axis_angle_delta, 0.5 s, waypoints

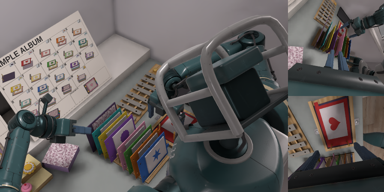R 358 -214 81, 2 0 -100, -99 -11 -2, 110. L 464 53 183, -25 -76 -61, -82 -17 54, 14. Base. Camera -147 456 1037, 48 -53 -70, -74 -67 0

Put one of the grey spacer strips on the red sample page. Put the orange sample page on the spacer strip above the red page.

right position: 11.3 0.4 1.1; rotation: 0.09 0.04 1.00 2.0
left position: -1.1 0.0 -0.4; rotation: 0.16 -0.95 -0.27 1.9
base: 0.0 0.0 0.0
